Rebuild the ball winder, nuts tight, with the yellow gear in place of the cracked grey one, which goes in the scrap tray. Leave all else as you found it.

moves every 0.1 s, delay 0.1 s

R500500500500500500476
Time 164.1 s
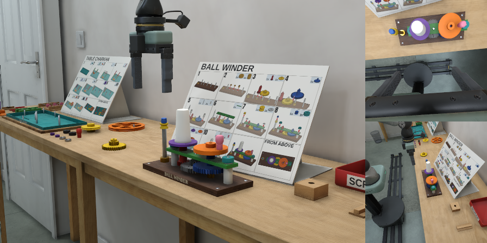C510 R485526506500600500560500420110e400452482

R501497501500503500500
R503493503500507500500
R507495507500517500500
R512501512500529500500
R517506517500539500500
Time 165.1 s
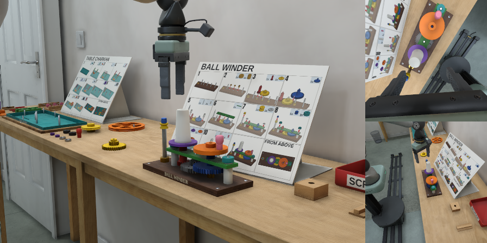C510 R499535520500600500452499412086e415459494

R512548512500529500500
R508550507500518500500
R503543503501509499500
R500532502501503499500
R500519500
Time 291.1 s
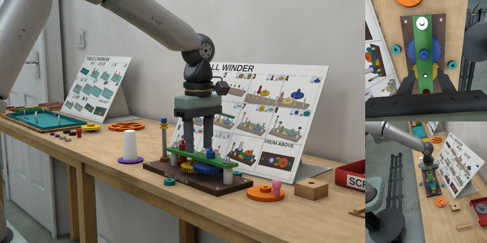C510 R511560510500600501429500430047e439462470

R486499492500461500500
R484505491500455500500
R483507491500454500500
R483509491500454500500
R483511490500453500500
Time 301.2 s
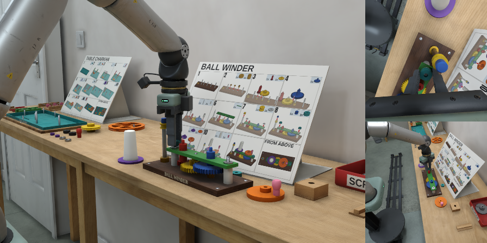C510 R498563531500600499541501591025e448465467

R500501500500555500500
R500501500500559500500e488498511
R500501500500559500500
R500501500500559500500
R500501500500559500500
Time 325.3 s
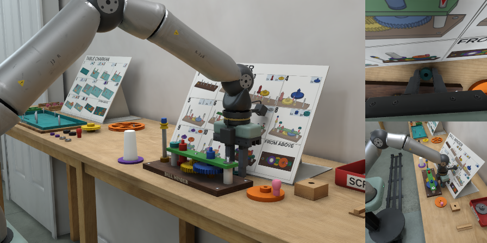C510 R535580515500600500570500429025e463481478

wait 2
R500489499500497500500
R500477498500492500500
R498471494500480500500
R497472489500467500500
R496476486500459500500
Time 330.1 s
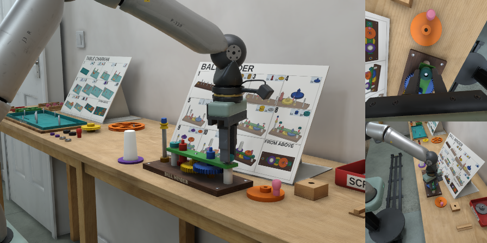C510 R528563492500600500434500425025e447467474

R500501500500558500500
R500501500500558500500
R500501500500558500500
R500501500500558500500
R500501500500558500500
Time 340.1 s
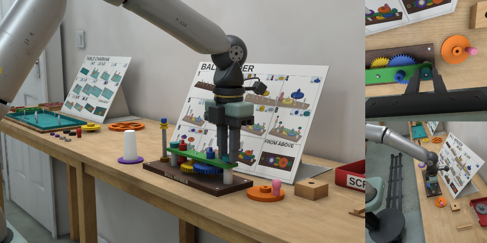C510 R528563492500600500540500408025e450466466

R500500500500558500500
R500500500500558500500e493503516
R500500500500558500500
R500500500500558500500
R500500500500558500500
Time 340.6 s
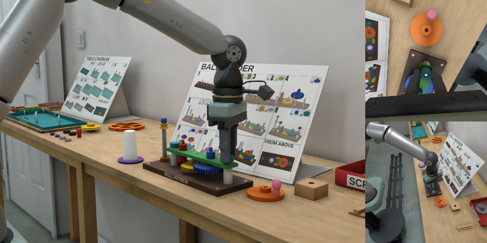C510 R528563492500600500435500424025e447467474

R500500500500559500500
R500500500500558500500
R500500500500558500500
R500500500500558500500
R500500500500558500500
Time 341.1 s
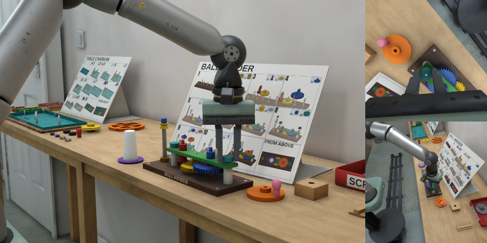C510 R528564492500600500403500526025e444470482

R500500500500554500500
R500500500500534500500
hold
hold
hold
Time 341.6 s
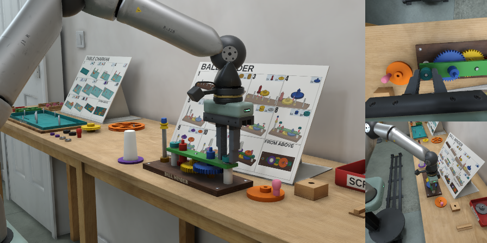C510 R528564492500600500437500578025e443473487

R500500500500475500510
R500500500500450500508
R500500500500443500500
R500499500500442500500
R500499500500442500500
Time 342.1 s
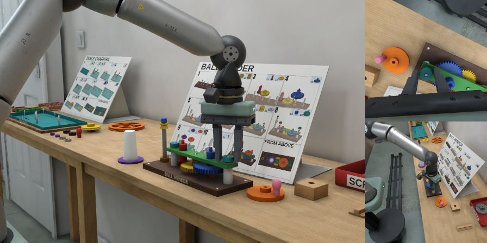C510 R528564492500600500402500518033e445469479

R500500500500442500500e505496488
R500500500500442500500
R500500500500442500500
R500500500500442500500
R500500500500442500500
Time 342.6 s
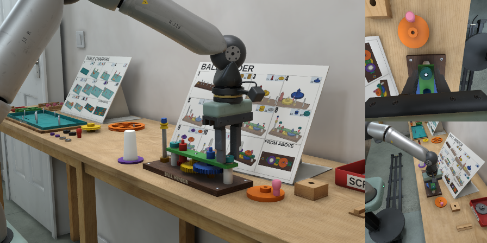C510 R528563492500600500441501419033e448467472

R500500500500442500500
R500500500500442500500
R500500500500442500500
R500500500500442500500
R500500500500442500500
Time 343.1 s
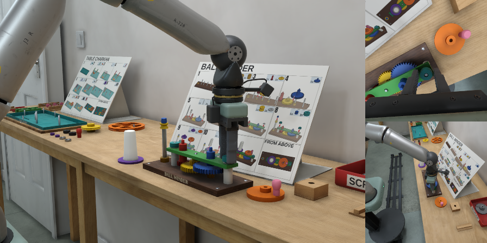C510 R528563492500600501547501412033e451465464

R500500500500442500500
R500500500500442500500
R500500500500442500500
R500500500500442500500
R500500500500442500500
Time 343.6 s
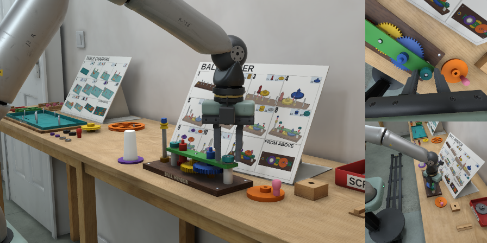C510 R528563492499600500600500503033e454465458

R500500500500442500500
R500500500500442500500
R500500500500442500500
R500500500500450500480
R500500500500492500500
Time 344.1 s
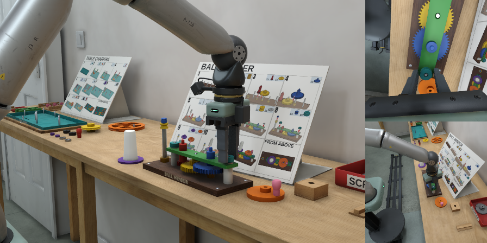C510 R528563492500600499542501591033e457466451

R500500500500536500500
R500500500500555500500e492498514
R500500500500558500500
R500500500500558500500
R500500500500558500500
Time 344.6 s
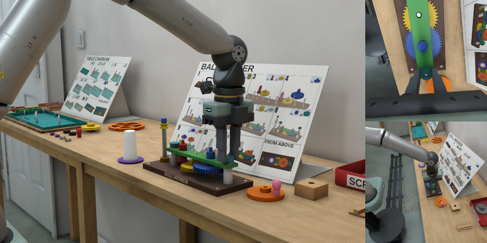C510 R528563492499600500592501540024e454465457

R500500500500559500500
R500500500500558500500
R500500500500558500500
R500500500500558500500
R500500500500558500500
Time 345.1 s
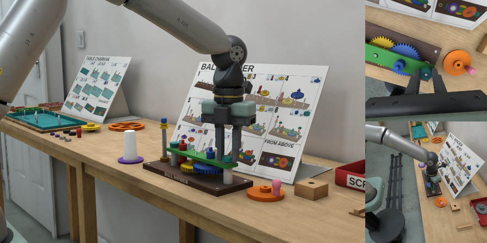C510 R528563492500600501568500427024e451465463

R500500500500558500500
R500500500500559500500
R500500500500558500500
R500500500500558500500
R500500500500558500500
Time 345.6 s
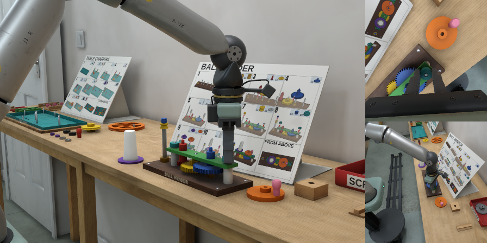C510 R528564492500600500463500407024e448466470

R500500500500558500500
R500500500500558500500e494505518
R500500500500558500500
R500500500500558500500
R500500500500558500500
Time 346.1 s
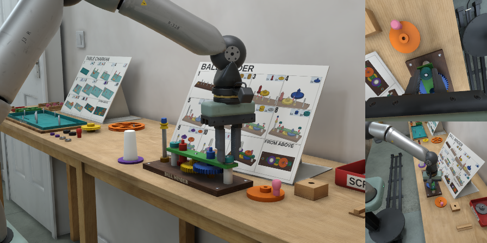C510 R528564492501600500402501481024e445469479

R500500500500558500500
R500500500500558500500
R500500500500554500500
R500500500500534500500
hold
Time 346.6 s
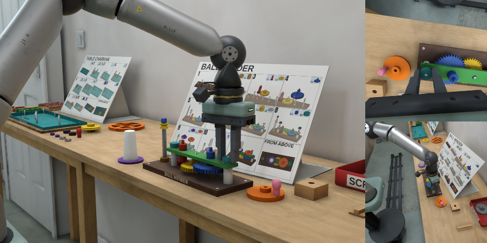C510 R528564492501600500434501575024e443473487

hold
hold
R500500500500475500510
R500500500500450500508
R500500500500442500500
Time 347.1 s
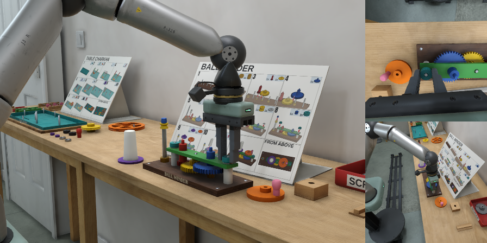C510 R528564492501600500419501559034e444471484

R500500500500442500500
R500500500500442500500
R500500500500442501500
R500500500500442500500
R500500500500442500500
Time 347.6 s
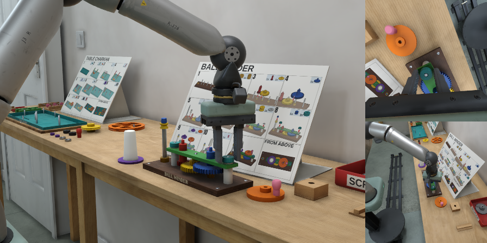C510 R528564492500600500412500453032e447467474

R499500500500442500500
R500500500500442500500
R500500500500442500500
R500500500500442500500e504499491
R500500500500442500500
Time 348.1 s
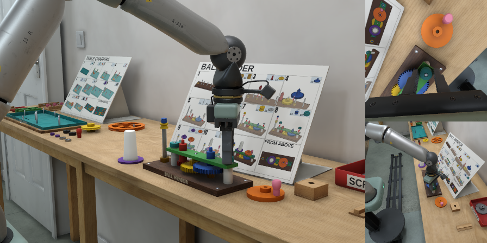C510 R528564492500600501504501400032e450466467

R500500500500442500500
R501499499500442500500
R500499500500442500500
R500500500500442500500
R500501500500442500500
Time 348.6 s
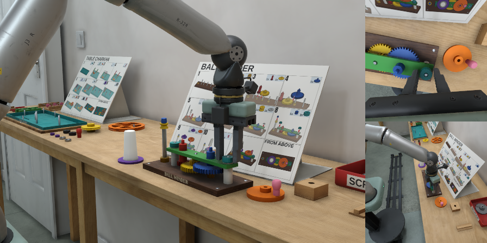C510 R528564492500600500596501470032e453465460

R500501500500442500500
R500500500500442500500
R500500500500442500500
R500500500500442500500
R500500500500442500500
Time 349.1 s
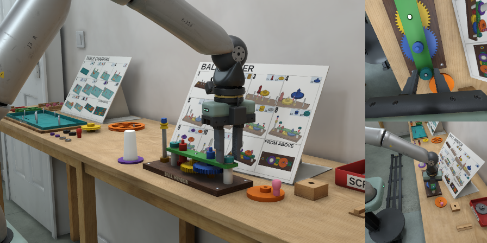C510 R528564492499600500568501573032e456466454

R500500500500450500480
R499500500500492500500
R499500500500536500500
R499500500500555500500
R499500500500559500500
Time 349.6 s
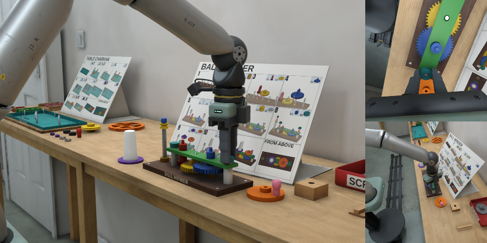C510 R528564492499600500565501576025e456466454

R499500500500560500500
R500500500500559500500
R500500500500559500500
R500500501500559500500
R500500501500558500500
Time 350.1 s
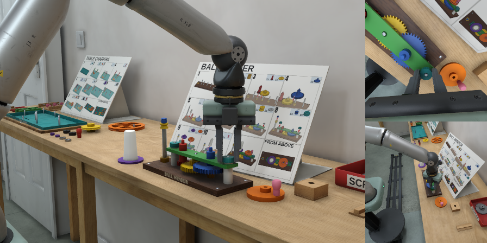C510 R528564492499600500596501474025e453465460

R500500501500558500500e493501515
R500500500500558500500
R500500500499558500500
R500500500499558500500
R500500500500558500500
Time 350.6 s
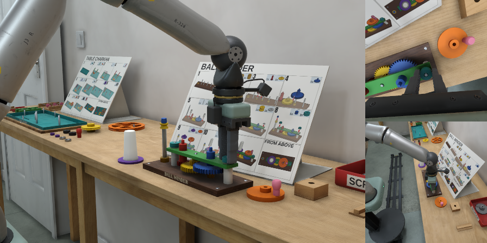C510 R528564492500600501519501402025e450466468

R500500500500558500500
R500500500499558500500
R500500500500558500500
R500500500500558500500
R500500500500558500500
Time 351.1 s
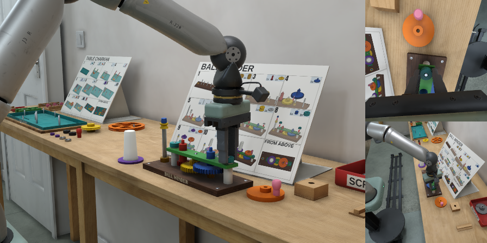C510 R528564492501600501414501450025e447468475

R500500500500558500500
R500500500500558500500
R500500499500559500500e494509521
R500500499500560500500
R500500501500555500500
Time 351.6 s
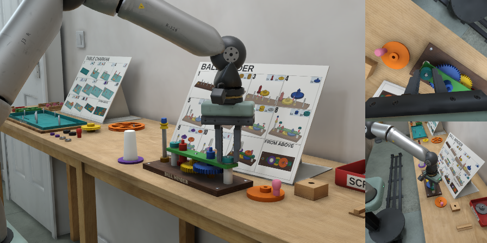C510 R528564492500600500411500546025e444472485

R500500500500535500500
hold
R500500500500503500500
hold
R500500500500501500510
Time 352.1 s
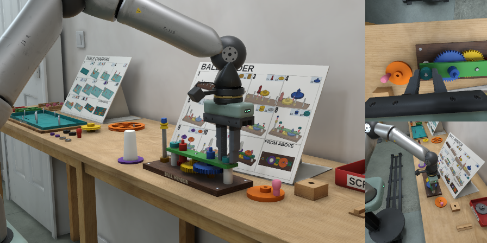C510 R528564492500600500437500577025e443473487

R500500500500501500507
R500499500
R501489499500497500500
R504480497500491500506
R508481494500480500500
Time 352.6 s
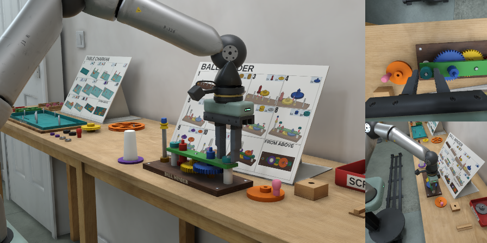C510 R528560491500600500434500575032e443472486

R513489492500468500500
R517497489500459500500
R520503487500453500500
R521509487500451500500
R520512487500452500500
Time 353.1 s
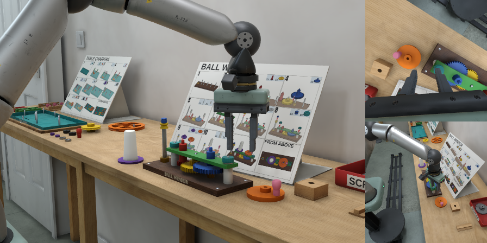C510 R537558486500600500401500513038e452472478

R519513488500452500500
R518514489500455500500
R514515491500466500500
R509513494500479500500
R504507497500490499500
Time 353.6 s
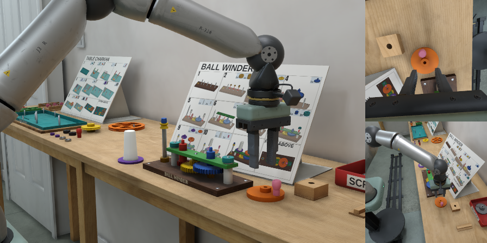C510 R546565480500600500420500440038e462476472

R501503500
hold
R500500500500500500500
hold
R500500500
R500504500500501500500
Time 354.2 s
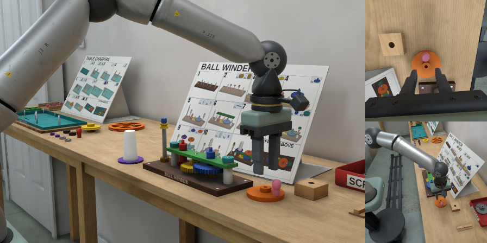C510 R547567479500600500424500435038e462476472

R500509500500502500500
R500516500500504500500
R500521500500504500500
R500520500500503500500
R500515500
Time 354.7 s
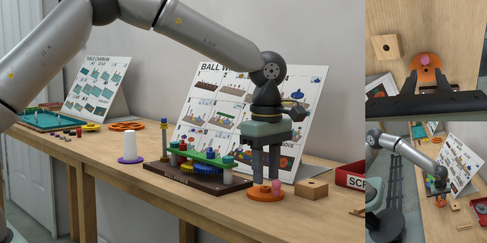C510 R547574479500600500420500439038e464479473

R500507500
R500503500
hold
R500501500500500500462
hold
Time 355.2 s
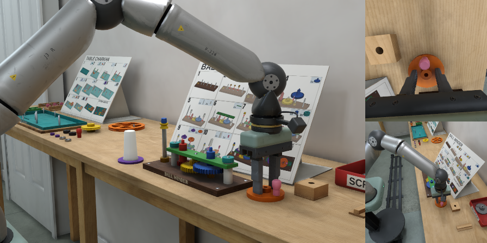C510 R547577480500600500420500440035e465480474

hold
hold
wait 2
R499488500
R498475501
R495462504
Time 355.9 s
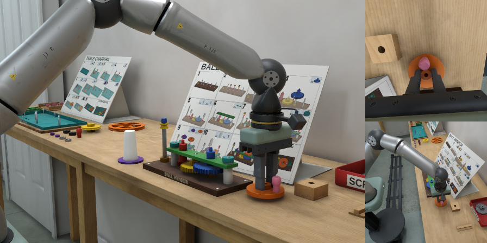C510 R546572480501600500420501440023e463478473

R491456509
R483457515
R475464521
R468476527
R464486531
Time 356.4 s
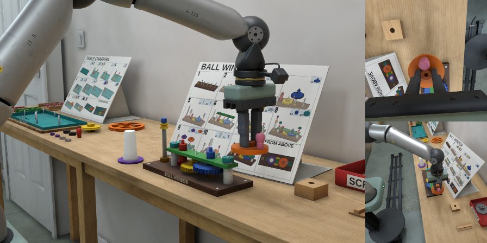C510 R535552489501600500420501440023e450468472

R462495532
R465501530
R474506521
R485508513
R493506506
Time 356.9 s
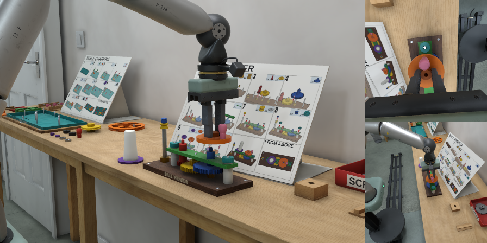C510 R519553503501600500420500440023e439463474

hold
hold
hold
R501504500
R501508499
R500510499
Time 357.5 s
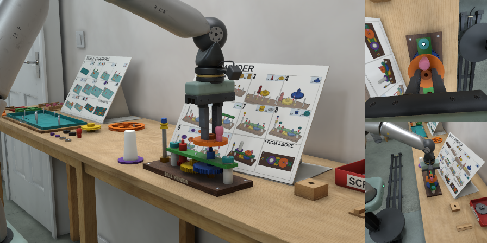C510 R519555503500600500420500440023e440464474

R499508500
R500505500
hold
R500500500
hold
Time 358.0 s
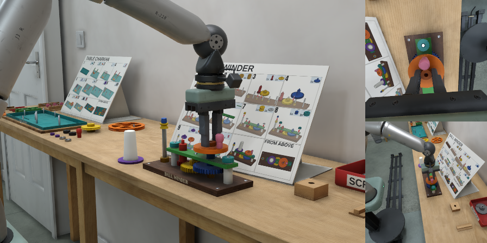C510 R519558503500600500420500440023e440464475

hold
R500504500
R500508500e501503505
R500510500e501503506
R500512500
R500508500
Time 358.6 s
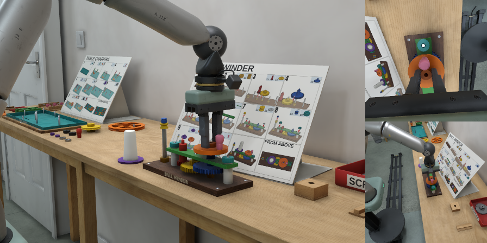C510 R519558503501600500420501440023e440465476

R500501500
R500495500
R500490500
R500491500
hold
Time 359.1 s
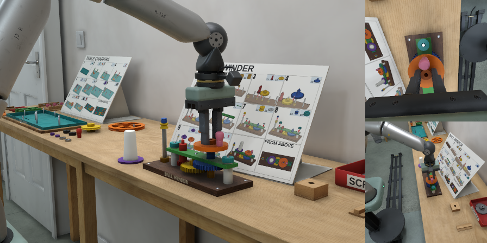C510 R519556503500600500420500440023e439464475

hold
R500502500
R500506500
R500507500
R500504500500500500515
hold
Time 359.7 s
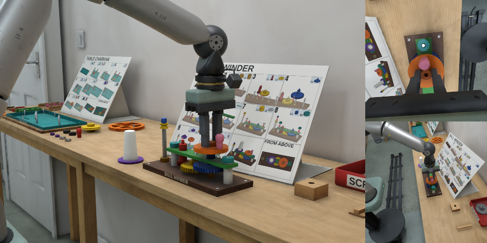C510 R519558503500600500420500440023e440465476

hold
hold
R499499501
R497491503
R494483506500499500540
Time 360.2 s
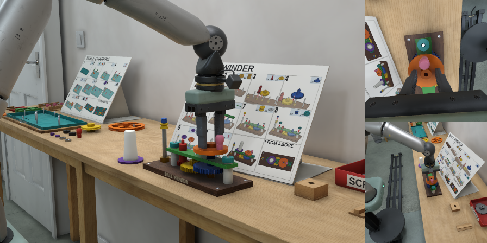C510 R518557504500600500420500440038e439464475

R485479515500499500540
R475479524500499500536
R468483530500498500500
R465487533500498500500
R465489535500498500500
